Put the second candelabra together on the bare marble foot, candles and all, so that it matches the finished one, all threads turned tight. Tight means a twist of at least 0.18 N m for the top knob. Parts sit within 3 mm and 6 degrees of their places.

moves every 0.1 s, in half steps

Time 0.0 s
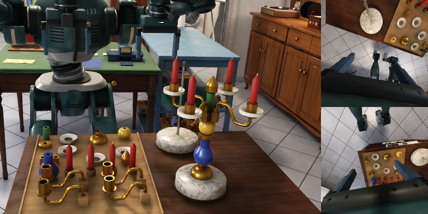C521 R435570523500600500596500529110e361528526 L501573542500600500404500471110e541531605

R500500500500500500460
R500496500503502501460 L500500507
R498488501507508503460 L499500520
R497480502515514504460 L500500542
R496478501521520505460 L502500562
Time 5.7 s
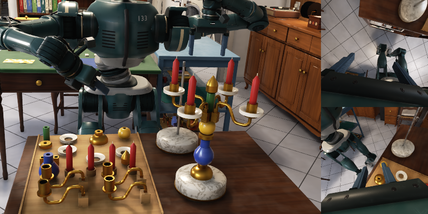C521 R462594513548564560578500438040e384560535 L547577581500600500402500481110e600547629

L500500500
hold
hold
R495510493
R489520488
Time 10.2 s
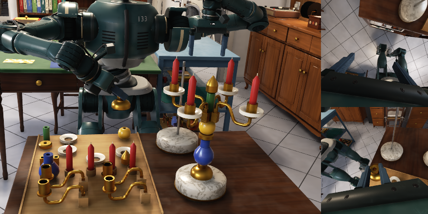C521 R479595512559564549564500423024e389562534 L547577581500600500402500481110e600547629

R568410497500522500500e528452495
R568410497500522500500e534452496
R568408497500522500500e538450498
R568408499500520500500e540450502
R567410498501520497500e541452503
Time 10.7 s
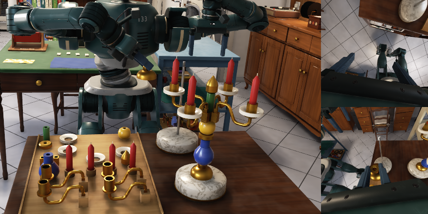C521 R498570511567565537548501412024e399548533 L547577581500600500402500481110e600547629

R564416497501520497500e541454506
R554426497500518500500e542456508
R538448498500512500500e532468507
R523470499500508500500
R511486498
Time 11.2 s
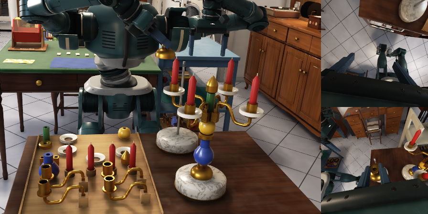C521 R509556510571564528536501407024e409539534 L547577581500600500402500481110e600547629

hold
R498498501
hold
hold
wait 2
R509500503
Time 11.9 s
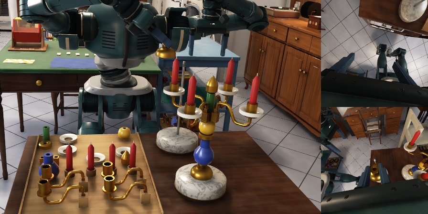C521 R509555510571564528536500407024e409538534 L547577581500600500402500481110e600547629

R520500508
R537500515
R548498520
R552500522
R545504520
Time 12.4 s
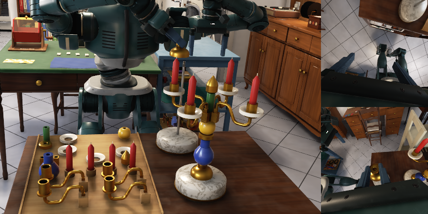C521 R520556515571565528536500407024e416538535 L547577581500600500402500481110e600547629

R529512514
R513518505
R503520501
R500518500
R500518500
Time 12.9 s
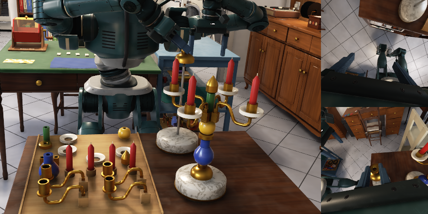C521 R523560516571564528536500407024e419539534 L547577581500600500402500481110e600547629

R500514500
R500508500
hold
hold
hold
R499510498
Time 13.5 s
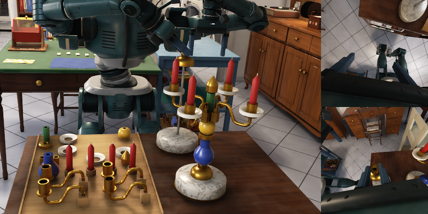C521 R523562516571564528536500407024e418541534 L547577581500600500402500481110e600547629

R499526498
R500552500
R500576500
R500588500e489536491
R502592499
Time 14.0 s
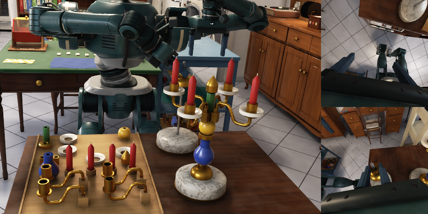C521 R523580516571564528536500407024e416548532 L547577581500600500402500481110e600547629

R502596499
R501596497
R501598497
R501594497
R501592497
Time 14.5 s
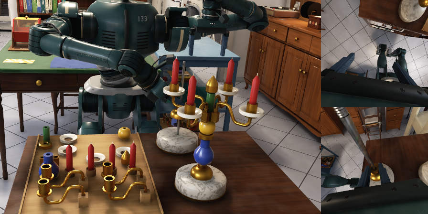C521 R523607516571564528537500407024e415562530 L547577581500600500402500481110e600547629

R502582496
R502560496
R502540496
R502526496
R502518496
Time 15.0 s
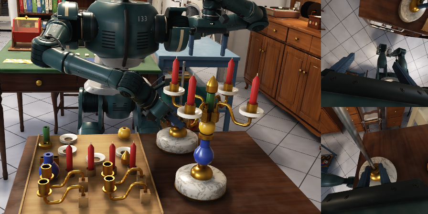C521 R523620516571565529537501407024e417571531 L547577581500600500402500481110e600547629

hold
hold
hold
R502504496498502501513
hold
R502502499
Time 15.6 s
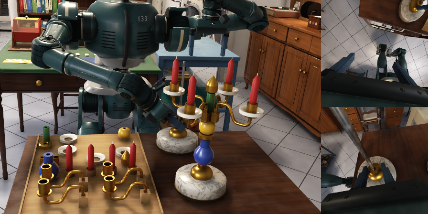C521 R523621516571565527536500407037e417571531 L547577581500600500402500481110e600547629

hold
hold
hold
R489492495e492490498
R476484490e479484498
R453470481e457480498
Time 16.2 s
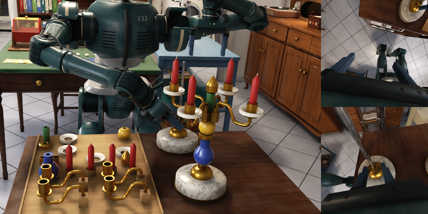C521 R521619515571565527536500407037e415569530 L547577581500600500402500481110e600547629

R435460472500502500503e441476499
R419458461500506500500
R412464454499510503500
R408476447499516503500
R406486441499520503500
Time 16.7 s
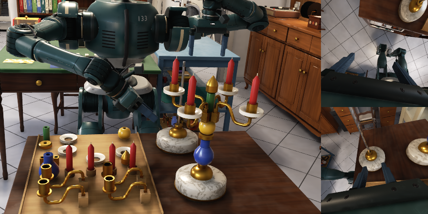C521 R499609504572566521528500404040e396563532 L547577581500600500402500481110e600547629

R406494438499522506500
R406496434499524506500
R409498434501524504500e449488518 Le499500498
R406498434501524504500e453484520
R408498437499524506500e458488520
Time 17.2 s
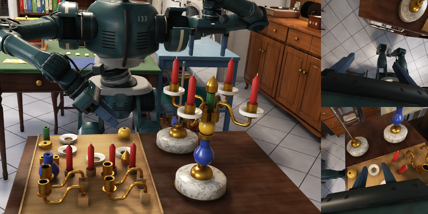C521 R473608487572569505506500400040e381561537 L547577581500600500402500481110e600548629

R407498435499524506500
R407498435501524504500
R407498435501524504500
R407498435501524504500
R405498437502524506500
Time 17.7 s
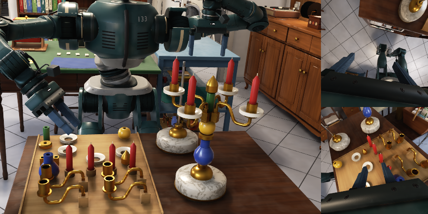C521 R448607469569572489484500401040e373560541 L547577581500600500402500481110e600547629

R413498441502522506500
R426498449501520504500
R445500463499516503500
R465500478499510503500
R486500490
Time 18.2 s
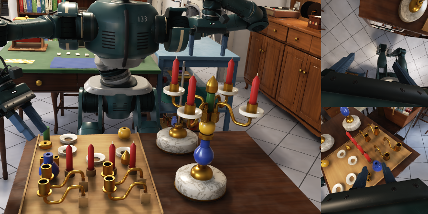C521 R430607458564574479468500405040e372561541 L547577581500600500402500481110e600547629

hold
R500500500
R500500500
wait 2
R504508499
R511518498
R522536492
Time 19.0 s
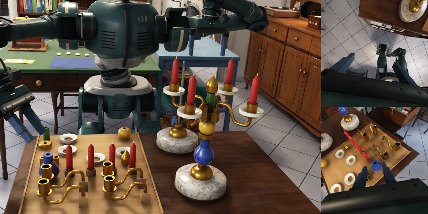C521 R430609457563575478468500405040e373561541 L547577581500600500402500481110e600547629

R529548490
R529552490e527518486
R526546492
R518534495
R512522496
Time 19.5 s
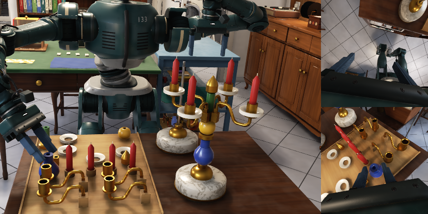C521 R437621455563575479468500405040e380567537 L547577581500600500402500481110e600548629

R506510498
hold
hold
R500500500500500500460
hold
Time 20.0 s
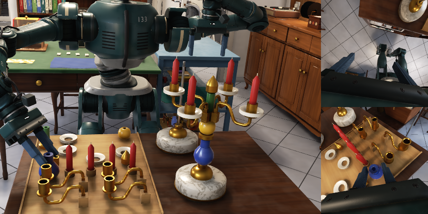C521 R438622455563575478468500405035e380567537 L547577581500600500402500481110e600548629

hold
hold
hold
hold
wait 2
R499486498
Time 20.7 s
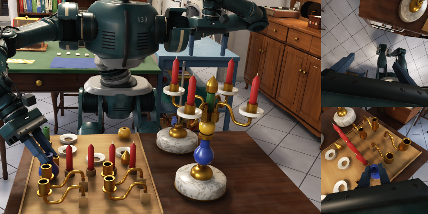C521 R438622455563575479468500405023e380567537 L547577581500600500402500481110e600548629

R500466500
R501436502
R503414505
R512396511500498500500
R521392517500496500500
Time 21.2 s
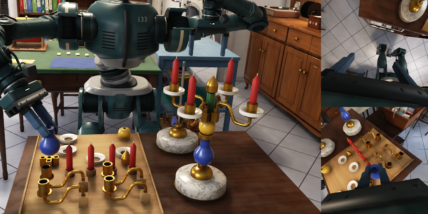C521 R440601456563575479468500405023e378559538 L547577581500600500402500481110e600548629

R531394527500492500500
R543400538500490500500e502448506
R556412546500488500500e505452507
R565424555502486499500e509462503
R574436561501484497500e511464505
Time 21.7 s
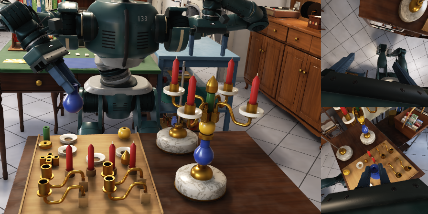C521 R454577468565574486479500402023e379546539 L547577581500600500402500481110e600547629

R579446565499482498500e516468501
R581454568500482500500
R582458570500482500500
R582460570500482500500
R582458570500482500500
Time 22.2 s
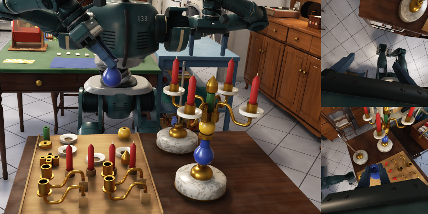C521 R476565486567575497495500400023e385538539 L547577581500600500402500481110e600547629

R582458570500482500500
R582458570500482500500
R582460570500482500500e552468501
R582460570502482499500
R576462564502484499500
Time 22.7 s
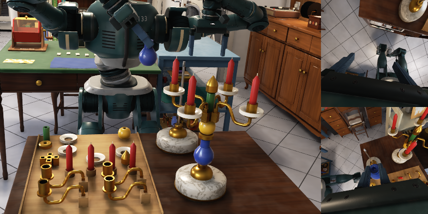C521 R499554505566575508512500401023e399531539 L547577581500600500402500481110e600547629

R569466557499486498500
R548476542499488498500
R530484526
R512492511500498500500
hold
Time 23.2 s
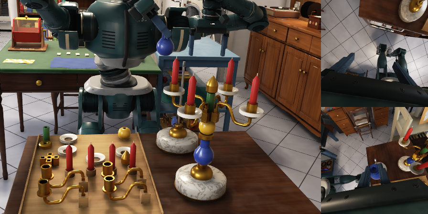C521 R509550513566574512519500402023e408528539 L547577581500600500402500481110e600547629

hold
hold
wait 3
R514498503
R533498506502500499500
R558500511
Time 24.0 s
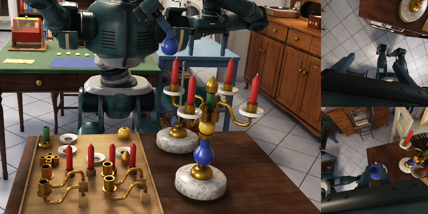C521 R514549514566574513519500402023e411528539 L547577581500600500402500481110e600547629

R570502513501500497500
R554510511
R529520507
R510524500
R503524501
